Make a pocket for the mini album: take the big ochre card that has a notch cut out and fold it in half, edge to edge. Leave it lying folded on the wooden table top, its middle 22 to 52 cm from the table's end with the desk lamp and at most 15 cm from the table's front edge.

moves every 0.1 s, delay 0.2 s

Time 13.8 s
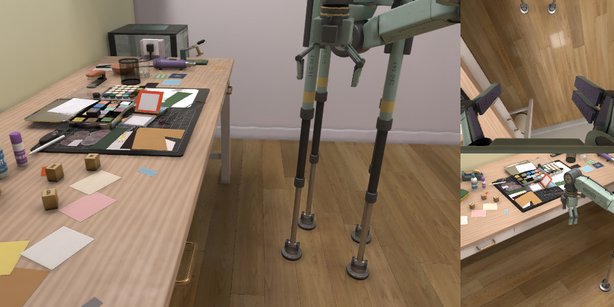C526 R558562474500600500591500459120e647515487

hold
R497501501500498500500
R491502501500496500500
R481505503501492500500
R470508504501486501500e475502482
R463510506501483501500e468504478
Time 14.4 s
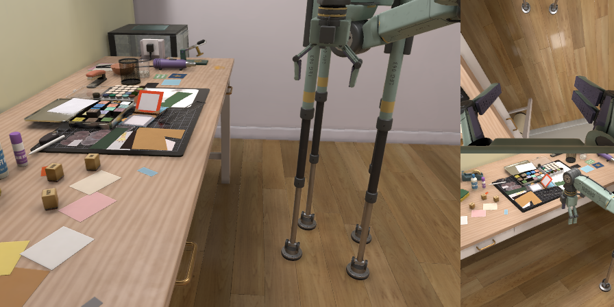C526 R556563475500600500593500463120e646514486

R460510506501481501500e465504478
R459510507501481501500e462507478
R460510507501481501500e463507481
R459511507501481501500e462502485
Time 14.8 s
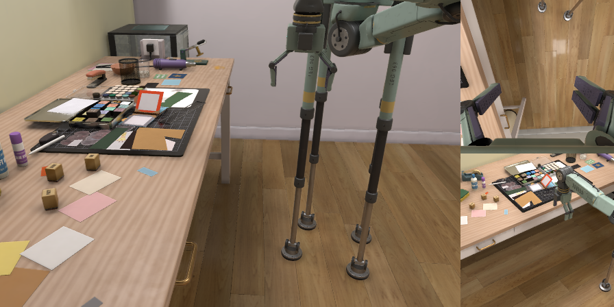C526 R541567477499600502599501487120e633514478

R459511506501481501500e462506485
R458511507501480501500e460510485
R459511506501481501500
R461510506500481501500
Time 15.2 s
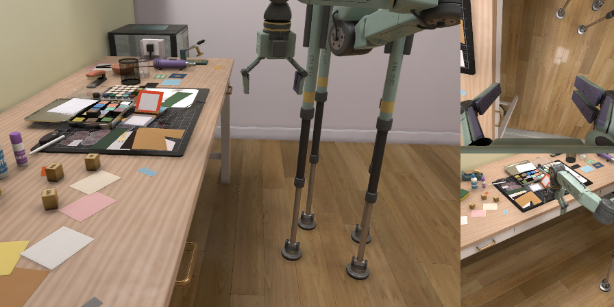C526 R523571480498600503599502515120e617516471

R461510507500481501500
R460510507501481501500
R458511506501481502500
R459510506501481502500e464498502
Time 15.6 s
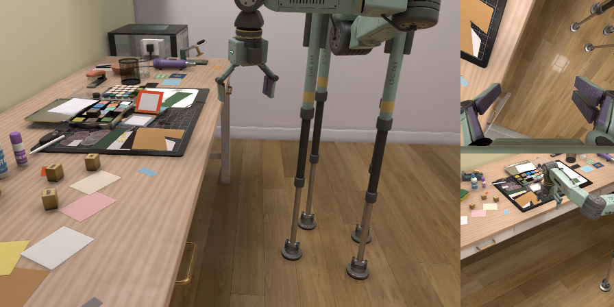C526 R507576483497600504591501542120e601518468

R459510507501481501500
R461510507501482501500
R461511506501482501500
R460511506500481501500
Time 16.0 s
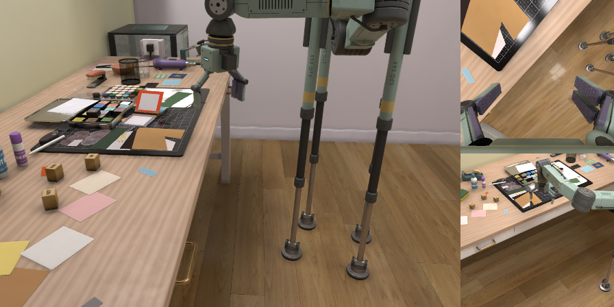C526 R490580486495600504576501565120e584517469

R458510507500480501500e463502510
R459510507501481502500e464502511
R459510506501481502500
R461510506501482501500
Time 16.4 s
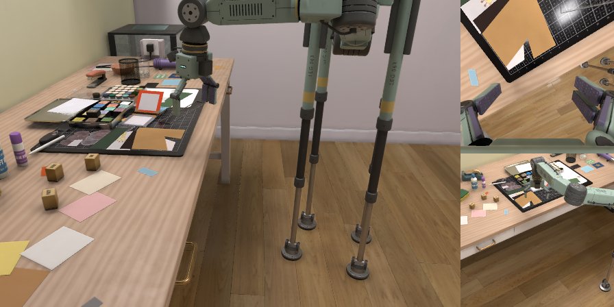C526 R473585489493600504555501583120e568520472

R462511507501482501500e465486523
R463512507501483501500e462460539
R463509505500482501500e459453551
R467506503500484501500e464469547
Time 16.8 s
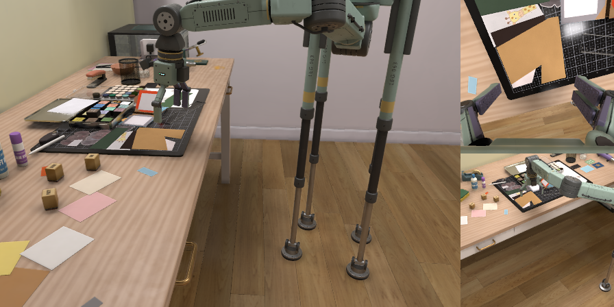C526 R455590492492600504529499596120e549514483

R475504501500488502500e473482535
R486501500500493502500e486491520
R494500500e495496509
hold
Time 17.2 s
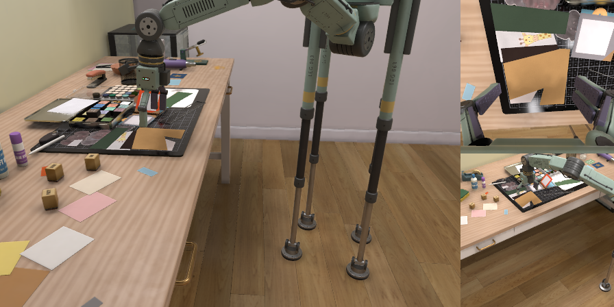C526 R444592493490599502512499599120e537506498

R500500500
hold
hold
R498505500
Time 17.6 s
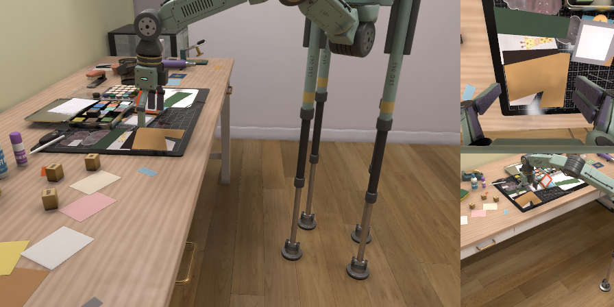C526 R444592493490599502511499599120e537506499

R496512501
R493521502e489511503
R491526502e486513505
R491526502
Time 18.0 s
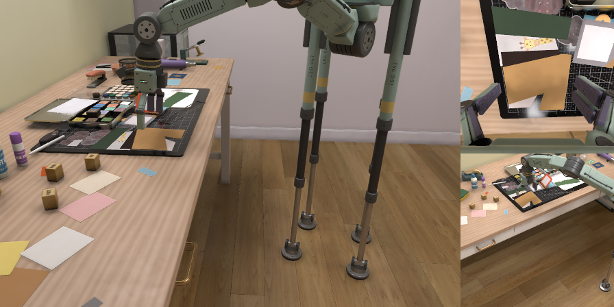C526 R443595494490599502511499599120e536507499

R492524501499499500500
R496519500
R499513501500500500500
R500508500
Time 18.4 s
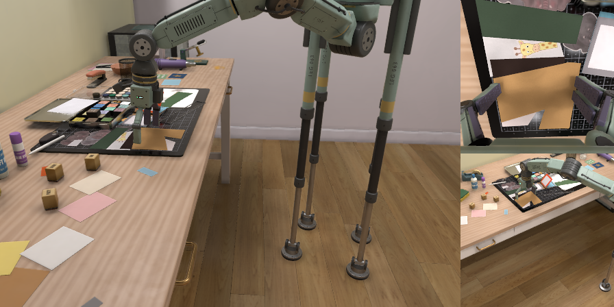C526 R439606494490599502510499599120e530513500

R500506500
R500505500
R500504500500500500490
R500502500500500500490
R501501500500500500490
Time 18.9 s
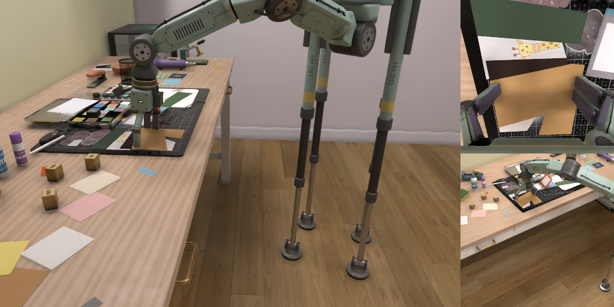C526 R439607494490599502511499599120e530515500

R501499500500500500490
R501498500500500500490
R500498500500500500490e500496503
R501498500
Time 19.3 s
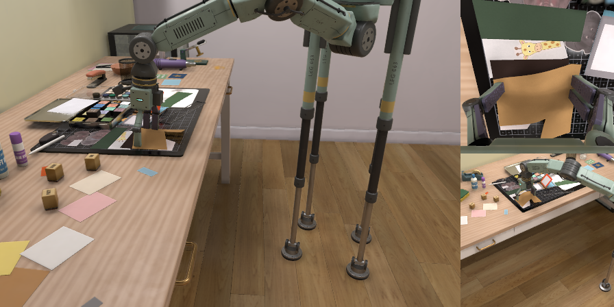C526 R439606494490599502510499599110e530515500

hold
R500500500
hold
R500500500500500500493
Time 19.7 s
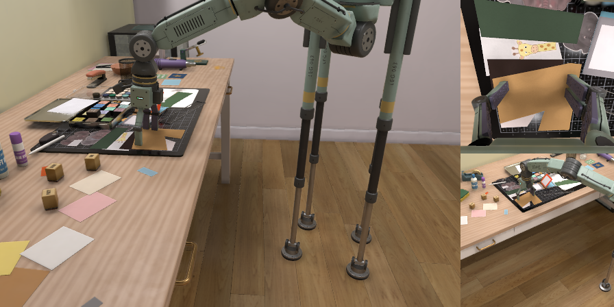C526 R439605494490599502510499599100e530513501

R500500500500500500495
hold
hold
hold
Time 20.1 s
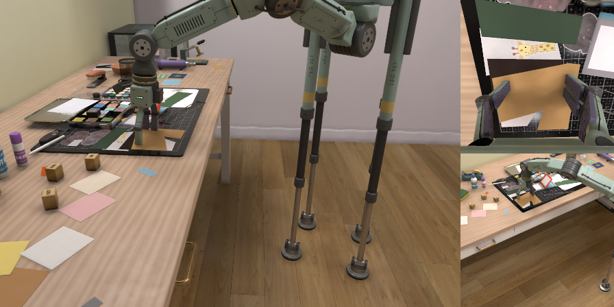C526 R439605494490599502510499599095e530513501

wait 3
R500501500500501500506
R500500500500501500518
hold
R499501499500500501525
R499502499
R500503499
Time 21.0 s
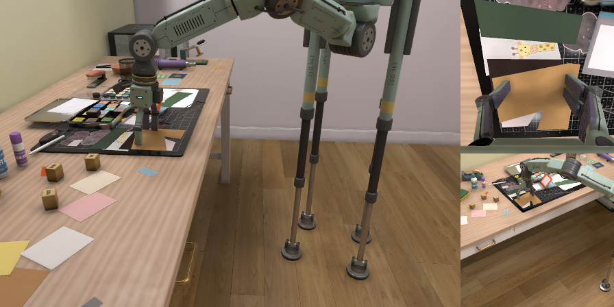C526 R439605494490599502511499599095e530513500

R500506500
R500508500
R499508500
R499507500
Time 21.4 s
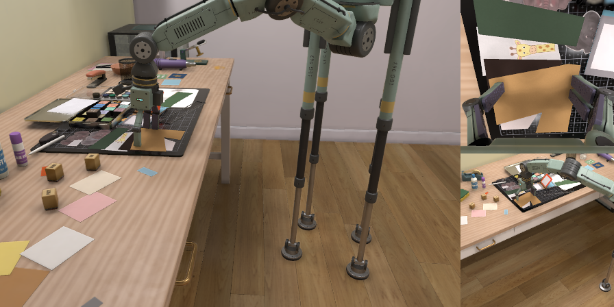C526 R439607494489599502511499599116e530514500

R500507501
R500506501500500500494
hold
R500505500500500500490
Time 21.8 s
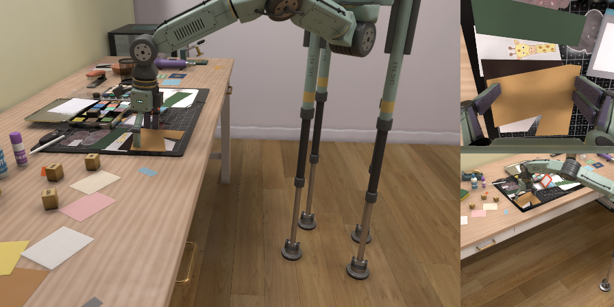C526 R439607494489599502511499599120e530515500

R500504500500500500490
R501505500500500500490
R501506500
R501506500500500500490
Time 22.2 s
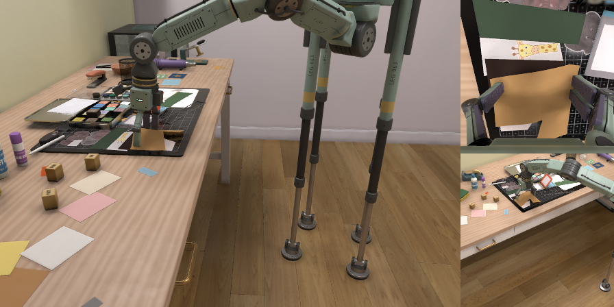C526 R439606494489599502511499599111e530515500

R501505500500500500490
R501505500500500500495
hold
hold
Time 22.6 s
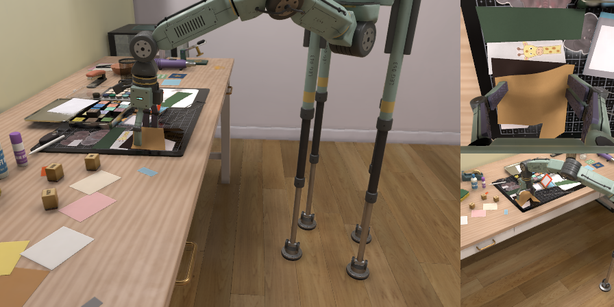C526 R439605494489599502511499599104e530514500

hold
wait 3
R501506499500500499492
R501505499500500499490
R501503500
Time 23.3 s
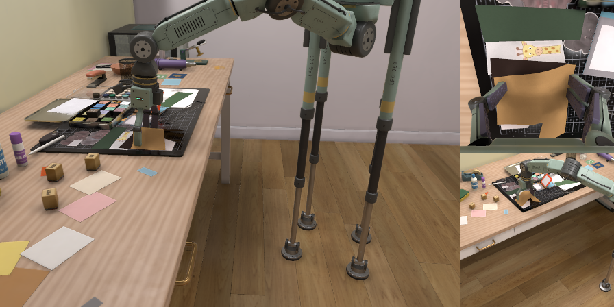C526 R439605494489599502511499599104e530514500

R501503501500500500490
R500502500
R501501500500500500490
R500500499
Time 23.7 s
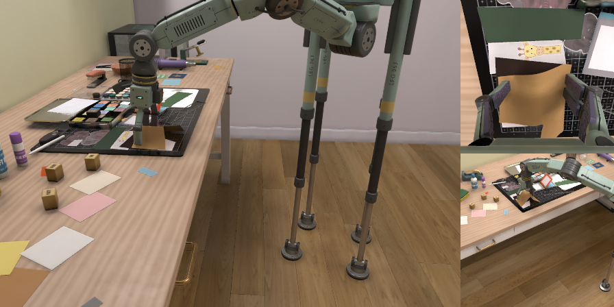C526 R439605494490599502511499599093e530514500

R500498499
R500499499
hold
hold
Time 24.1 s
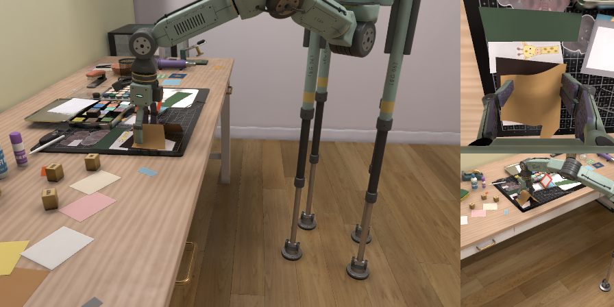C526 R439603494490599502511499599084e531513500

R500497500500500500490
R501494500500500500490
R501491500500500500490
R500490500500500500490
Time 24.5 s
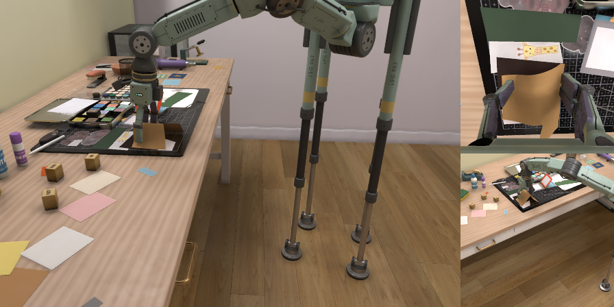C526 R439602494490599502511499599080e531513500

R500488500500500500490
R500489500500500500490
R500493500500500500490
R500497500500500500490
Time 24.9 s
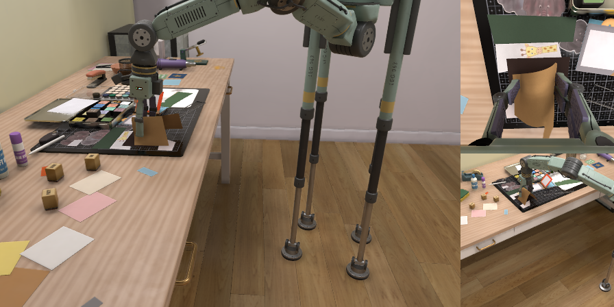C526 R439598494490599502511499599061e532511500

R500502500500500500490
R500505500500500500492
R500508500
R500508500
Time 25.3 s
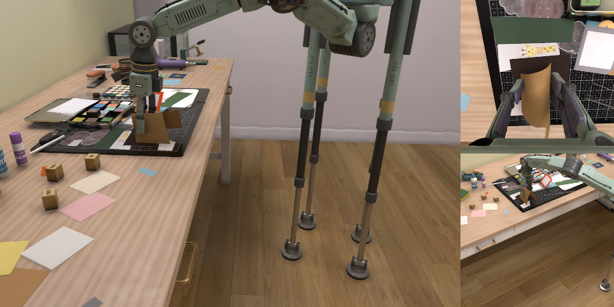C526 R440597494490599502511500599047e532510500

R500506500
R500504500
hold
R500502500
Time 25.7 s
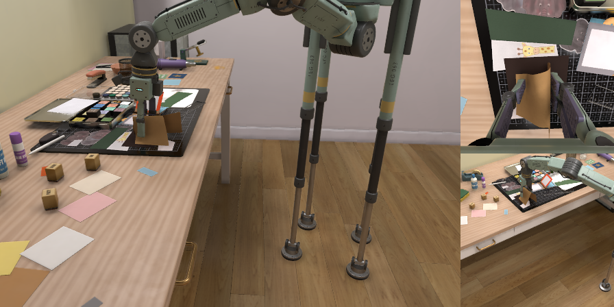C526 R439600494490599502511500599043e532511500

hold
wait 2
R500502500500500500512
R500504500
R500505500500500500523
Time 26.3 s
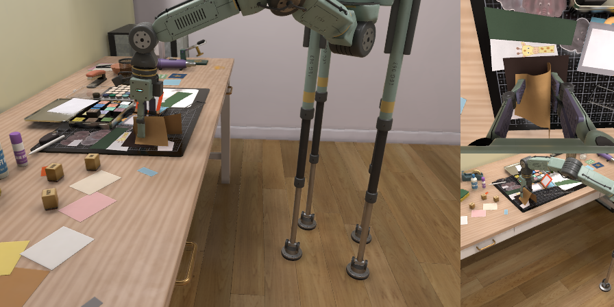C526 R439600494490599501511500599044e532512500

R499506500
R499507500501500500522
R499508500
R500508500500500500516e498501502
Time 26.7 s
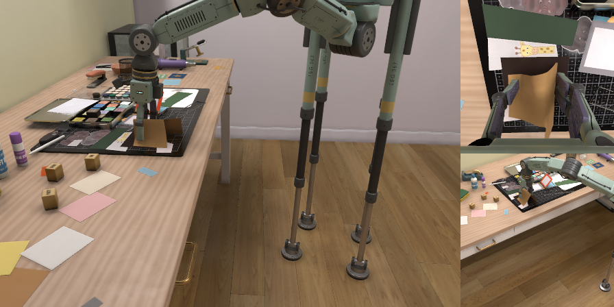C526 R439602494490599502511500599075e531513499

R500508500
R500508500500500500519
R500508500
R499506500500500500516
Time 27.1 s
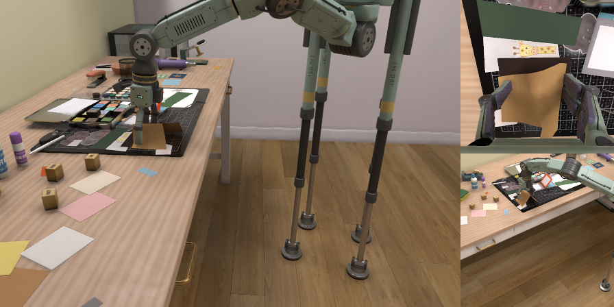C526 R439605494490599502511500599093e531513500

hold
hold
R500501500
R500500500500500500507
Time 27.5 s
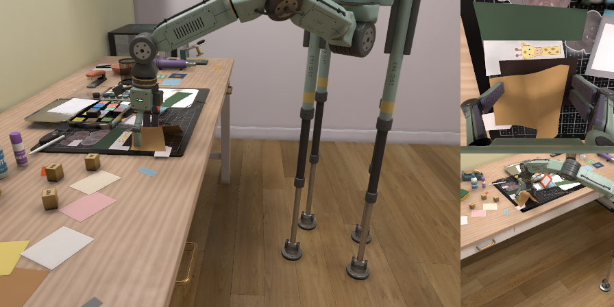C526 R439606494490599502511500599113e530515500

R500497500
R499493499
R499491498
R500492497
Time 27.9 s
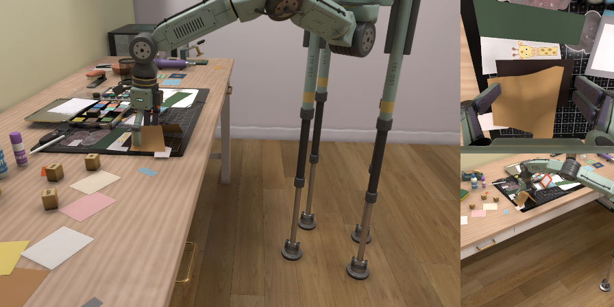C526 R439606494490599502511500599120e530515500

R500495498
hold
hold
hold
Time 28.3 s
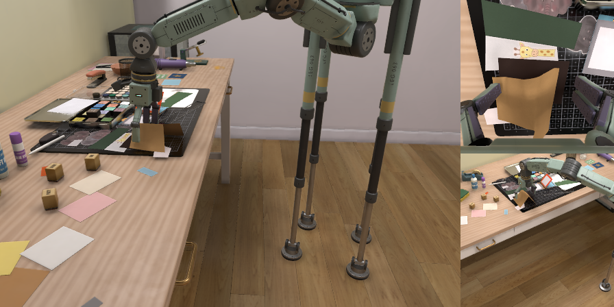C526 R439603493490599502511499599120e531514500

R502493495500501500500e505501493
R505486490500502500500e510501488
R508480480500503500500e514503483
R509480474500505500500e515507481
R510484469500504500500e514509481
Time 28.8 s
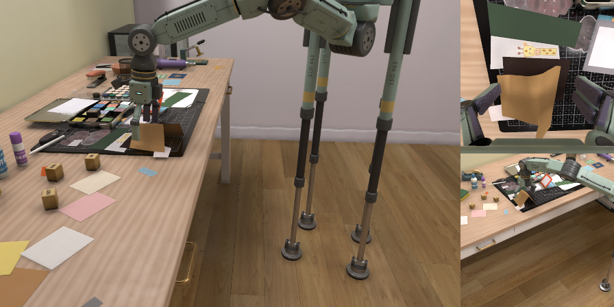C526 R440600491490599502512500599120e533514497

R510492470501503500500
R506503479500502500500
R502513490
R500517499
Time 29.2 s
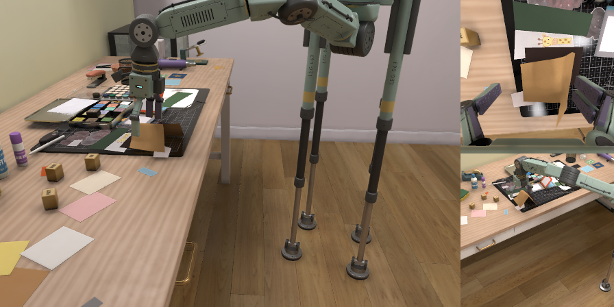C526 R444594480490599503518499598120e538517490

R500518504500500500500
R500518506
R500517504
R500516503
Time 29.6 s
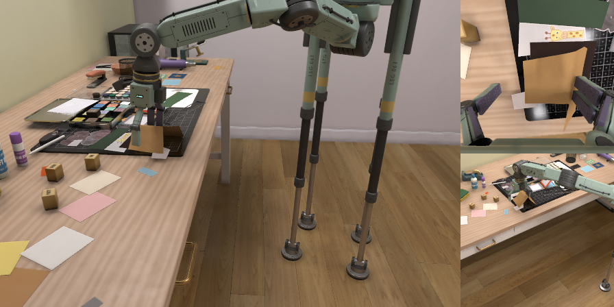C526 R444600478490599503519499598120e538520488

R501515502e498504500
R500511501e498502501
R500506500
R500499500
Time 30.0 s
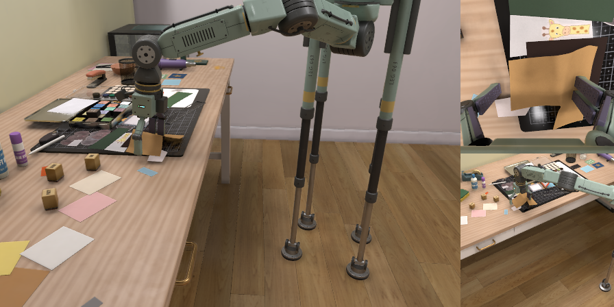C526 R444607479490599503519499598120e537523488

R499494500
R497486503
R496480508
R493484519
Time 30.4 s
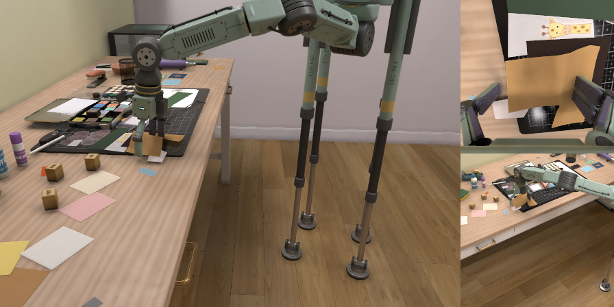C526 R444606479490599503519499598120e537522489

R491491527
R491496528
R493497521e493494510
R497499510
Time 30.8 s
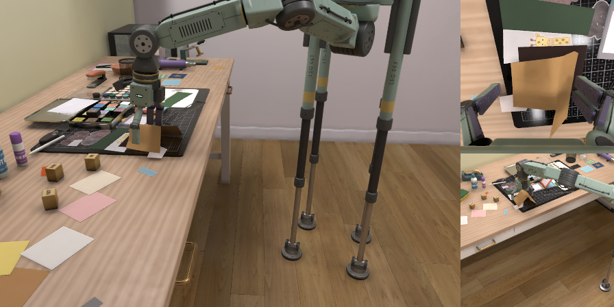C526 R442600486490599503519499598120e536519491

hold
hold
hold
R498500498503501499493
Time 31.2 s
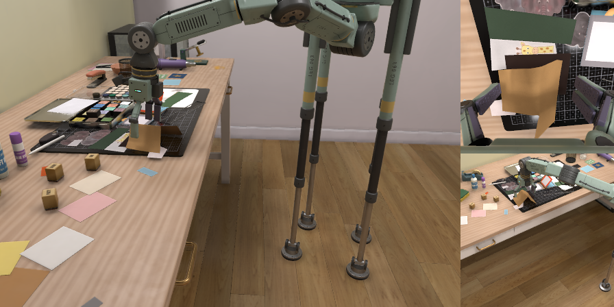C526 R440600492490599502519500598120e534518493

R496501495507502499480
R494502491511503498500
R494504490513503497478
R496506492510502498500
